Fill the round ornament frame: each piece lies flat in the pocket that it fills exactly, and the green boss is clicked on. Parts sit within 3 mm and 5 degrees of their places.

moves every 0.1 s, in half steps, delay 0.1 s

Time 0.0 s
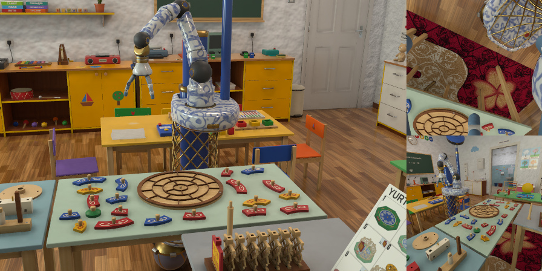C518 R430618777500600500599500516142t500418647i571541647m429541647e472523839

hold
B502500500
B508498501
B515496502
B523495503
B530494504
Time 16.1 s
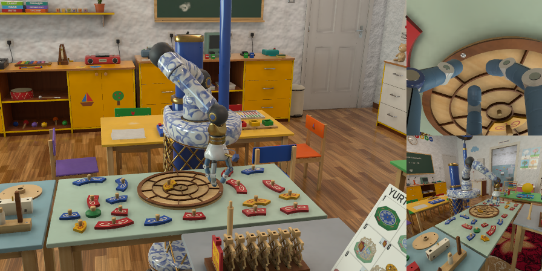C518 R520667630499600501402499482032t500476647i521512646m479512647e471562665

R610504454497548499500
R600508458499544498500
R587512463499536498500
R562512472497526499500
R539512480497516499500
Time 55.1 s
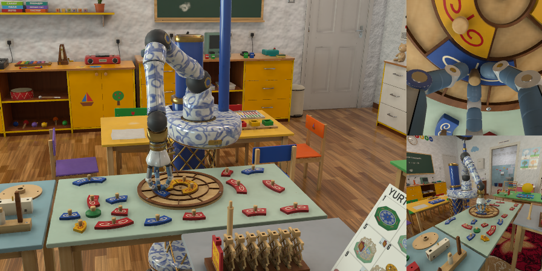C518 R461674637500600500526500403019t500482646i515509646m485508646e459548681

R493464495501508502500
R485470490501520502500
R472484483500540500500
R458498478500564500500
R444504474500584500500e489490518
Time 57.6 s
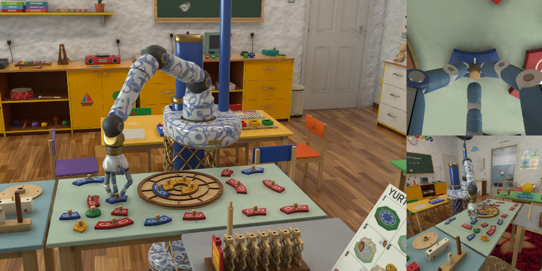C518 R424675622500600500400500508019t500483646i515509647m485509647e457564672

R500510496t500504500i496497500m504497500
Rt500504500i495497500m504497500
Rt500502500i499499500m505498500
Rt500504498i494496496m506497497
R498504497t500509495i488493492m512494492
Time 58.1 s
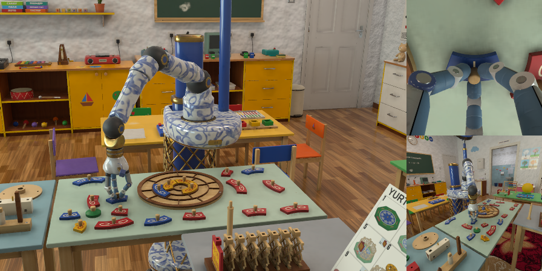C518 R425676622500600500400500508010t500487647i511506647m489506647e457564671

R498502497i487493492m511493492
R498490497i488494493
R501476497501498502500m510494494
R509460504501496502500
R522452515500492500500
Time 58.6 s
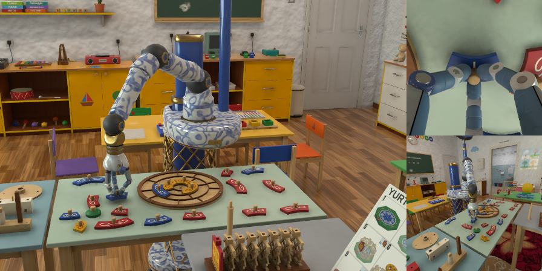C518 R425671623499600500400499506009t500487646i510506646m489506646e458560673

R544456537500482500500i488493493m512494493
R564468556502474499500t500509496m512493493
R581484571502468499500t500510495i486492492m514492492e521406571
R591496580502464499500t500511494i484491490m515491490
R594502585504464503500
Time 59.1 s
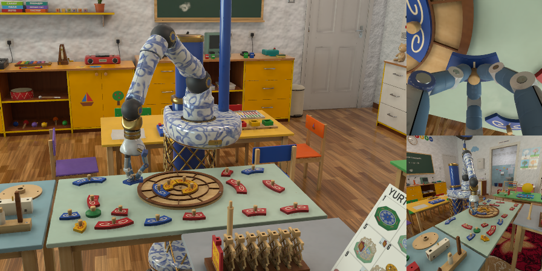C518 R443663639499600500402499482008t500487646i510506646m490506646e465541683

R594504582507464505500
R583506570511468508500m515492491
R566510557514474513500
R543522536515484514500
R523530517515492514500
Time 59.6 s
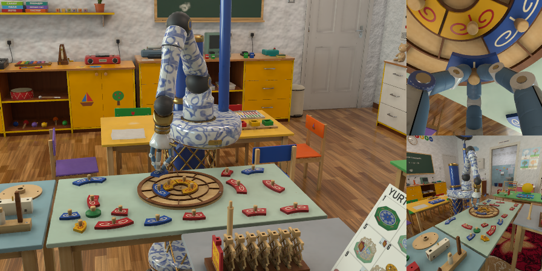C518 R462665657489599507410493457008t500488646i510506646m490506646e482534684

R508530502511498512500
R503524496508500509500
R500516496
hold
hold
